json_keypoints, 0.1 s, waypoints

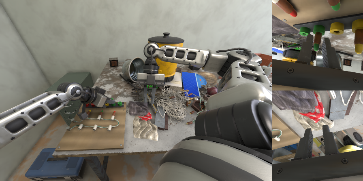R 298 -336 92, -27 33 -91, -77 -64 0, 20. L 472 -241 41, 9 -70 -70, 99 12 0, 19. Camera 102 -62 383, 58 -57 -58, -70 -71 0
{"right": {"points": [330.2, -375.2, 201.0, 313.0, -323.2, 92.3, 282.1, -349.0, 92.4]}, "left": {"points": [461.8, -156.7, 125.3, 491.7, -238.8, 40.7, 452.8, -243.7, 40.8]}}

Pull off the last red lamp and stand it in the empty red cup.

{"right": {"points": [330.1, -374.8, 201.0, 312.6, -322.5, 92.6, 281.6, -348.3, 92.6]}, "left": {"points": [461.7, -153.6, 131.8, 492.0, -235.7, 47.3, 453.0, -240.5, 47.2]}}
